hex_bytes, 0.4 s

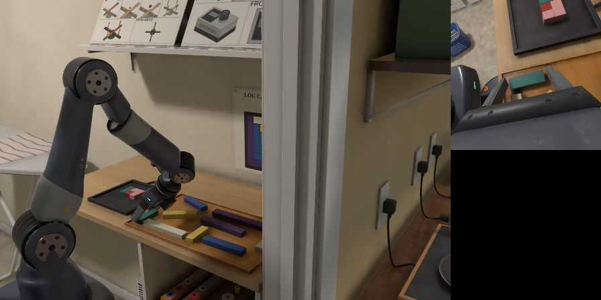R -252 562 1140, -55 75 37, 55 0 83, 84. Base. Camera 591, -1 31 95, 100 3 0

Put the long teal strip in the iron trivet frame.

7F67FC8098008008006DB800800800
